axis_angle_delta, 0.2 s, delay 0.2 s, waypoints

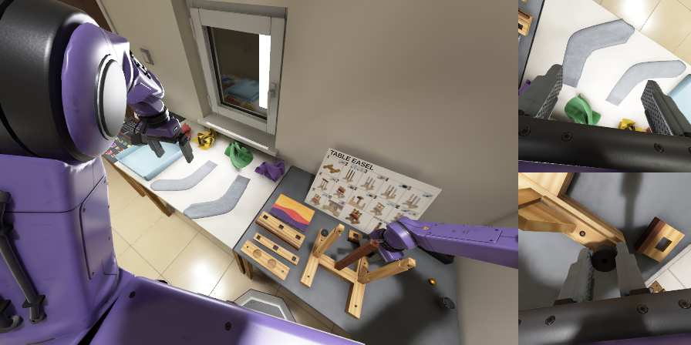R 408 -351 83, 0 0 -100, 89 46 0, 29. L 447 370 405, 0 0 -100, 0 100 0, 94. Base. Camera 125 18 787, 63 15 -77, 23 -97 0

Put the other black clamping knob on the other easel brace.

right position: 0.0 0.0 -1.0; rotation: -0.04 -0.97 -0.24 0.8; gripper: 1.9
left position: 0.0 0.0 0.0
base: 0.0 0.0 0.0
